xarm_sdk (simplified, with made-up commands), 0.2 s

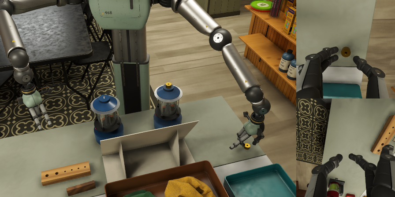R 532 -351 204, 0 0 -100, 75 66 0, 15, tips 0 -17 145, 23 96 135, 0 16 147, -23 103 129. L 487 651 41, 2 -4 -100, -26 96 -4, 38, tips 0 29 145, 23 -27 146, 0 -27 146, -23 -102 129. Base. Camera 1528 268 1146, -77 -8 -63, -8 100 -2
right.set_servo_cartesian([531.9, -351.1, 203.9, -180.0, 0.0, 131.7])
right.set_gripper_position(101)
right.move_thumb(0.0, -17.1, 145.3)
right.move_index(23.0, 95.7, 135.1)
right.move_middle(0.0, 15.6, 146.9)
right.move_ring(-23.0, 102.5, 129.1)
left.set_servo_cartesian([487.5, 650.9, 40.7, -177.5, 0.4, -164.9])
left.set_gripper_position(257)
left.move_thumb(0.0, 29.0, 145.1)
left.move_index(23.0, -27.0, 146.5)
left.move_middle(0.0, -26.9, 146.5)
left.move_ring(-23.0, -102.4, 129.4)
base.move(0.0, 0.0, 0.0)

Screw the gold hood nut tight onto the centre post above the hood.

right.set_servo_cartesian([531.9, -350.9, 203.9, -180.1, 0.0, 131.7])
right.move_thumb(0.0, -17.0, 145.3)
right.move_index(23.0, 99.6, 131.5)
right.move_middle(0.0, 16.3, 146.7)
right.move_ring(-23.0, 102.1, 129.3)
left.set_servo_cartesian([487.3, 649.2, 40.7, -177.5, 0.4, -164.9])
left.set_gripper_position(260)
left.move_thumb(0.0, 28.9, 145.2)
left.move_index(23.0, -27.4, 146.9)
left.move_middle(0.0, -27.4, 146.7)
left.move_ring(-23.0, -101.8, 129.5)
base.move(0.0, -0.2, 0.0)
